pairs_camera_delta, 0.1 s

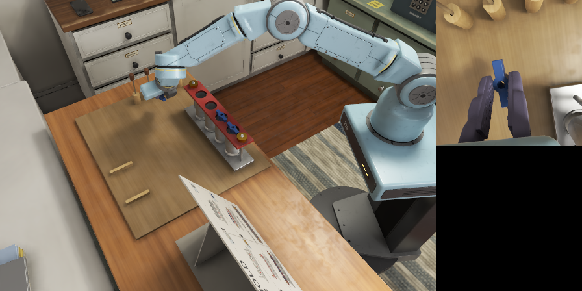R -179 -172 1129, -26 23 94, 85 -42 33, 17. Camera 1703, -2 -65 -76

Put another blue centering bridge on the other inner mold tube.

position x=+38 y=-3 z=-34 rotation rx=+0.0 ry=+0.2 rz=+0.0 grip=-7
